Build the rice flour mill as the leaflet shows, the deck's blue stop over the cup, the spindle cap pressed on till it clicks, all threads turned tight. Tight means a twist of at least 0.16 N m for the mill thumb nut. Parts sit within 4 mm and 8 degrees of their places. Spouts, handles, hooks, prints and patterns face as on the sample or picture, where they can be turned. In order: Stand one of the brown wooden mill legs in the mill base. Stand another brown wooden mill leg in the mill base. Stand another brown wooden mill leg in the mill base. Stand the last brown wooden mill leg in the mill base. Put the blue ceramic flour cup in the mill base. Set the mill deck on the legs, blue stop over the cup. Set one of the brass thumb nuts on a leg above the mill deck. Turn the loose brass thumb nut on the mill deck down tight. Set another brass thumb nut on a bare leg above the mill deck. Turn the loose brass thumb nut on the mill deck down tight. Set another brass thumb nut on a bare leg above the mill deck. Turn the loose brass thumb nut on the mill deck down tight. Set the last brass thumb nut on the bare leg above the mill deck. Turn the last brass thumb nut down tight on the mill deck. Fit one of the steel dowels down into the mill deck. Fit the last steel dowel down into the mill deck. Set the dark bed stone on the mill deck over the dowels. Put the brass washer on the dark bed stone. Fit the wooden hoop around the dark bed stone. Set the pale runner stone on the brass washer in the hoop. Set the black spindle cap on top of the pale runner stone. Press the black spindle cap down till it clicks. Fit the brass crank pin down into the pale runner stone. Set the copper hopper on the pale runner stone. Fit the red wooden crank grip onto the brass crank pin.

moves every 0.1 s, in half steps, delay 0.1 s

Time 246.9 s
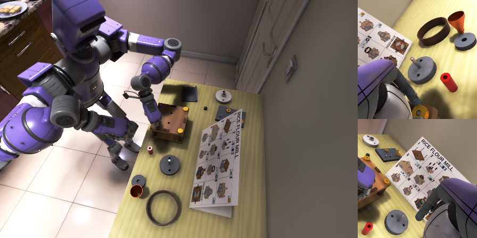C557 R452658331500600500599500512028t515517624i515576625m506544574r490540566e363640308 L473705373500600500452500588007t515469624i516437625m507456565r490459558e496661462

L504502501500538500500
L504502501500536500500
L503502499502524501500t503460479r499499499
hold
hold
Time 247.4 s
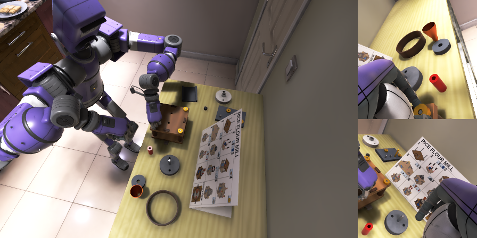C557 R452658331500600500599500512028t515517624i515576625m506544574r490540566e363640308 L473705373501600500481500598008t522469624i515438625m507455563r490457556e497661467

Lt499460479i510543474
L500502500500502500500
L503502499500516500500
L504502501502530501500
L506502499502538501500t498460479
L506502499500536500500t496461479e501492506
